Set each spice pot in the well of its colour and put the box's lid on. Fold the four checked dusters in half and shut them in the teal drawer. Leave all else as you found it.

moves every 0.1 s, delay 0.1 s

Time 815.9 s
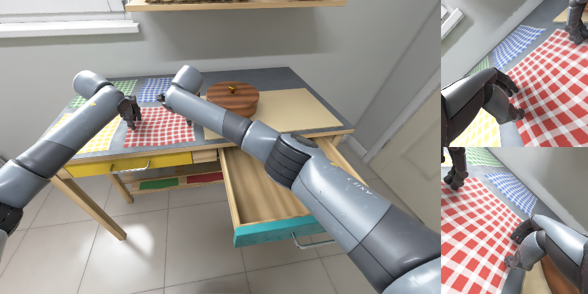C545 R469603398500600500479500598040t516518624i526575625m506575625r487540566e536566307 L417605391500600500508500400039t517481624i526426625m506425624r487460567e393578282 E500545

hold
R500501500 L500501500
R500503500 L500503500
R500504500 L500504500
Li500499500
L500505500
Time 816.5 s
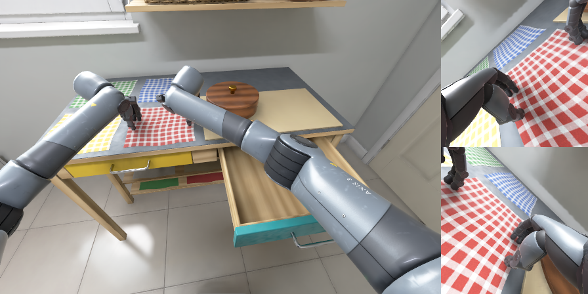C545 R468603398500600501479499598040t516519624i526575625m506575625r487540566e535566308 L417605391500600500508500400039t517481623i526426625m506425624r487460567e393578283 E500545

hold
R500504500t501500499 Lt500501500
Lm500501501
hold
Ri500499499
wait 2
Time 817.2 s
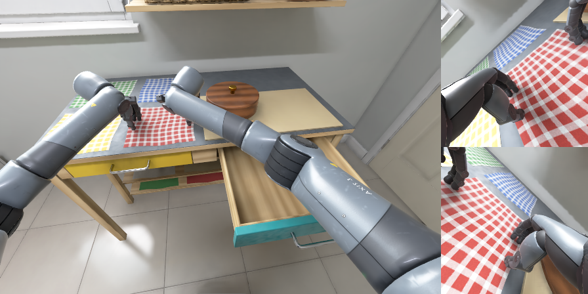C545 R468604398500600501479499598039t517519623i526574624m506575624r487540566e536566308 L417605391500600500508500400040t517481623i526425625m506425625r487460567e393578283 E500545

R500504500t500504500i500496500m500495500 Lt500496500i500505500m500505500
R500504500499500500500t500504501
Lt500495500i499505500m500505500
R501505501t500504500i500497500m500496500 L500506500i499506500m500505500
Rt500505500i500497500m500495500 Lt500495500i499506500m500505500
